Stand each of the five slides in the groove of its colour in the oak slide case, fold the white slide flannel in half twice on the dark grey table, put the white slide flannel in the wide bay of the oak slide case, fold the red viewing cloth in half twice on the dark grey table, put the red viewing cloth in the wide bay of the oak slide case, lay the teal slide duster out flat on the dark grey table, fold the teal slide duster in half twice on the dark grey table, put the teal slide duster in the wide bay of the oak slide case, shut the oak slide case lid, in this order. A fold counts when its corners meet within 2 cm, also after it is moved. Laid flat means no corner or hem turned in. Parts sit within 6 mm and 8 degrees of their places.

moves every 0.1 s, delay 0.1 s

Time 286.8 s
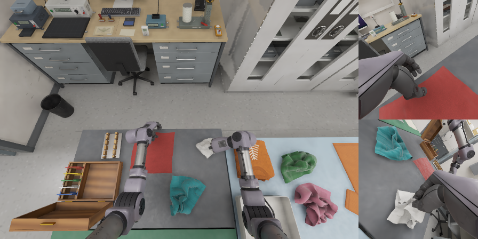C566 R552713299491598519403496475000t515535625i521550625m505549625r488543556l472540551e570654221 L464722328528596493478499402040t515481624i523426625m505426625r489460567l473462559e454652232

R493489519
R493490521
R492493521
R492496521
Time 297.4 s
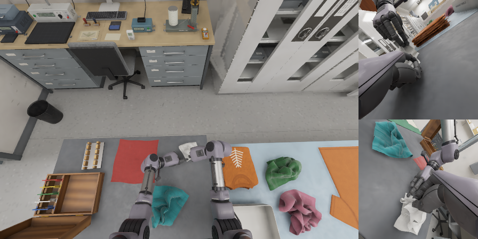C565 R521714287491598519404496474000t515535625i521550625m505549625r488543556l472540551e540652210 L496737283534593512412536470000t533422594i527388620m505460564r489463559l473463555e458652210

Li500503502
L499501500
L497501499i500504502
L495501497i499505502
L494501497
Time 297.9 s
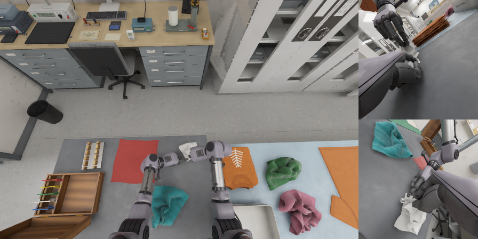C565 R521714287491598519404496474000t515535625i521550625m505549625r488543556l472540551e540652210 L496737283534593512412536470000t533422594i527387621m505460564r489463559l473463555e457652210

R499501499 L493501497i499506502
R498503499 L493501497
R497505498 L493502496i499506502
R498506498 L493502496
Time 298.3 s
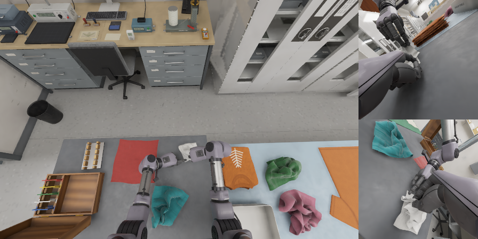C565 R521715286491598519404496474000t515535625i521550625m505549625r488543556l472540551e540652210 L493737282534593512412536470000t533422594i527388621m505460564r489463559l473463555e456652208

R499507499 L494502496i499507502
R500508500
R502507501
R505507501
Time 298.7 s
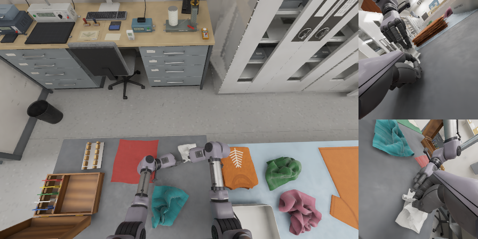C565 R521718286491598519404496474000t515535625i521550625m505549625r488543556l472540551e540652210 L492737281535593512412537470000t533422594i527389621m505460564r489463559l473463555e455652207

R507506502 Li499507502
R508504504
R509503504
R509501505
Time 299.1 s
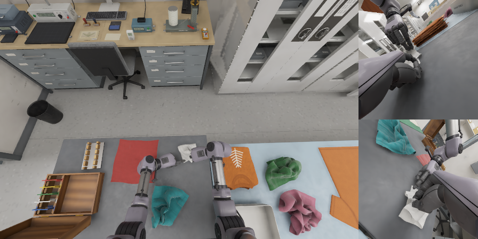C565 R524721288491598519404496474000t515535625i521550625m505549625r488543556l472540551e543652212 L492737281535593512412537470000t533422594i526390621m505460564r489463559l473463555e455652207

R508501505
R508502504
R508502503 Li499507503
R507501504i499485493
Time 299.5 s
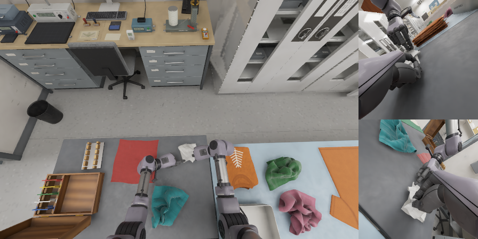C565 R527721289491598519404496474000t515535625i521549625m505549626r488543556l472540551e547653214 L492737281535593512412537470000t533422594i527390621m505460564r489463559l473463555e455652207

R507500505
R507500504 L499502499
R505500502
R503500501
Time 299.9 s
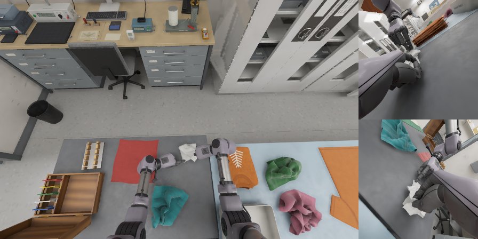C565 R530721291491598519404496474000t515535625i521550625m505549626r488543556l472540551e549653216 L492737281535593512412537470000t533422594i526389621m505460564r489463559l473463555e455652207

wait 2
Rt503528488 Li499508502
R500500500
hold
R498502500
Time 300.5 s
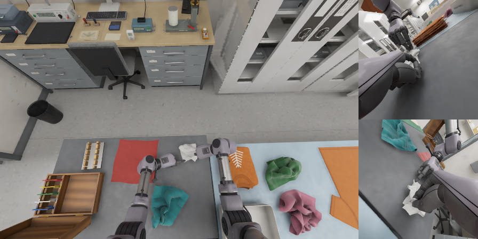C565 R531721291491598519404496474000t515535625i521550625m505549626r488543556l472540551e550653216 L492737281535593512412537470000t533422594i526390621m505460564r489463559l473463555e455652207

R497504499
R496505499
R495506499
R494506499
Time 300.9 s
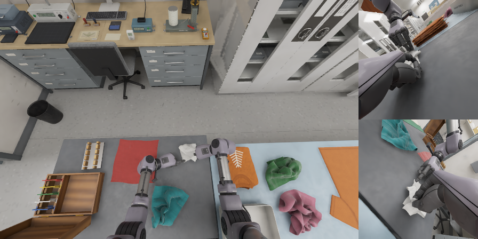C565 R530723291491598519404496474000t515535625i521550625m505548625r488543556l472540551e549653216 L492737281535593512412537470000t533422594i526390621m505460564r489463559l473463555e455652207

R494506498
R494506499
R495506499 Li499506503
R495505499
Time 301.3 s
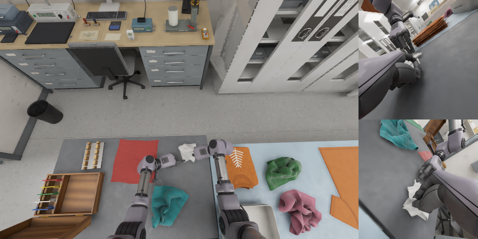C565 R527726291491598519404496474000t515535625i521550625m505548625r488543556l472540551e547653217 L492737281535593512412537470000t533422594i526391621m505460564r489463559l473463555e455652207

R496504499
hold
Li499506502
hold
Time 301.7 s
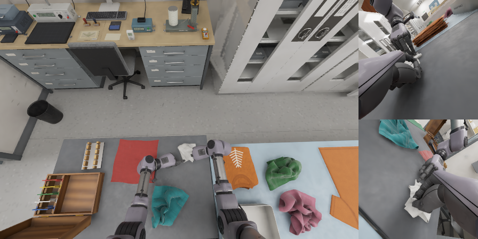C565 R526727291491598519404496474000t515536625i521550626m505548625r488543556l472540551e546652217 L491737281535593512412537470000t533422594i526390622m505460564r489463559l473463555e454652207

Li499506501
hold
R500502499
R499503499 Li500505502
R499503500
R499503500
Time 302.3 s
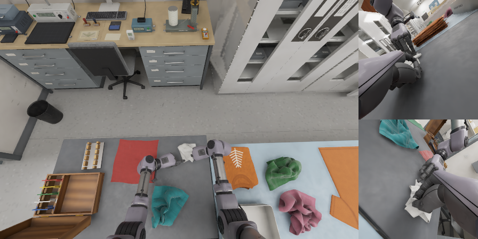C565 R526728290491598519404496474000t515536625i521550626m505548625r488543556l472540551e546652217 L491737281535593512412537470000t533422594i526390621m505460564r489463559l473463555e454652207

R500503500
R500503499
R500504500
R499504499
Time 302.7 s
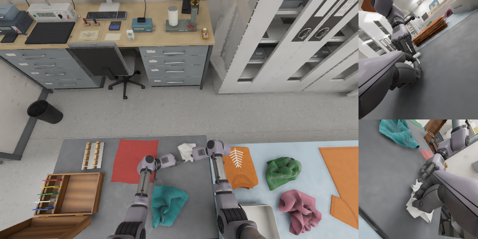C565 R525729291491598519404496474000t515536625i521550626m505548625r488543556l472540551e546652217 L491737281535593512412537470000t533422594i526390621m505460564r489463559l473463555e454652207

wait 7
Li500505501
hold
hold
hold
Rt502523491i499488495m500494496r500499501l500500501
Rt501506497i500505500m500509500r500498504l500499504
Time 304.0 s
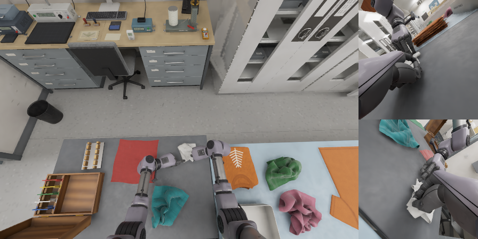C565 R525729291491598519404496474000t515536625i521550626m505547624r488543556l472540551e546652217 L491737281535593512412537470000t533422594i526390621m505460564r489463559l473463555e454652207

Rt500488500i502520501m500521501r500498508l501498506 Li500505502
Rt500482500i502523500m500524501r500500507l500499505
Rt499479501i502522499m500520501r500499506l500499504
Rt500490500i502515498m500514500l500499503
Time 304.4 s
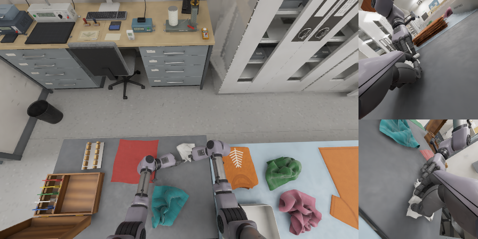C565 R525730290491598519404496474031t515524624i523570626m505569625r489541564l473538557e546652218 L491737281534593512412537470000t533422594i526390621m505460564r489463559l473463555e455652207

Rt500497500i500504499m500509500 Li500505502
Ri500498500
Rm500502500
R499500500t500504500i500501501m500502500 Li500505502
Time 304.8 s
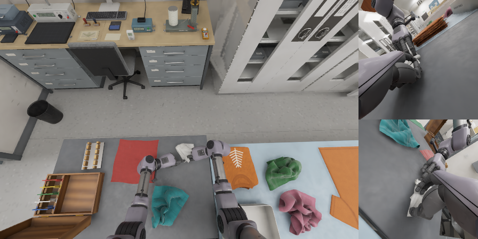C565 R525730290491598519404496474047t515517624i523578625m505580625r489540566l473537559e546652218 L491737281535593512412537470000t533422594i526390621m505460564r489463559l473463555e455652207

R498500499499500499500t500510499i500499500m500497500r500500499l500500499 L498502499
R497500499t501516497i500495499m500493499r500500497l500500497 L497502498
R497500499499500500500t501517496i499492499m500491498 L496502497
R498501499499500500500t501509498m500494499r500500497l500500497 L496502497
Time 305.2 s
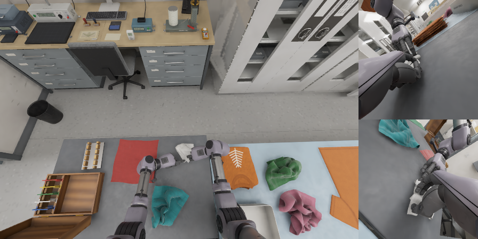C565 R524729290492598518404496474029t516530623i523574625m505575624r489540564l473537557e545652218 L491737281535593512412537470000t533422594i527389621m505460564r489463559l473463555e454652207

R498501499499500500500t499486503i500503501m500501502r500500502l500500503 L496502497
R498500499499500500500t499482503m500504502r500500503 L496501498
R498500499498500500500 L496501497
R498500499 L496502497
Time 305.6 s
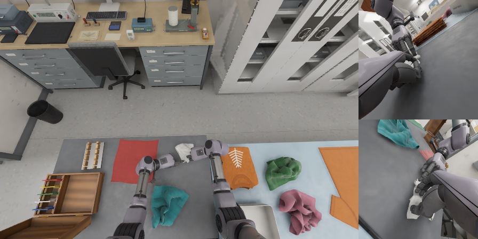C565 R524730290491598517404496474038t515521624i523575625m505574625r489540565l473537559e545652218 L489737280534593512412537470000t533422594i526390621m505460564r489463559l473463555e453653206

R498500499 L496502497
R498500498499500500500m500501500 L495502497i499506502
R497500499 L495502497
R497500499499500500500 L496501497
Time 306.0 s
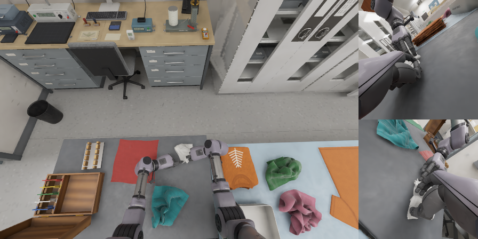C565 R523729289491599515404496474042t515518624i523575625m505576625r489540566l473537560e544652219 L488737280534593512412537470000t533422594i526390621m505460564r489463559l473463555e452653206

L497501498
L498502498
hold
hold
R500501500500500501500
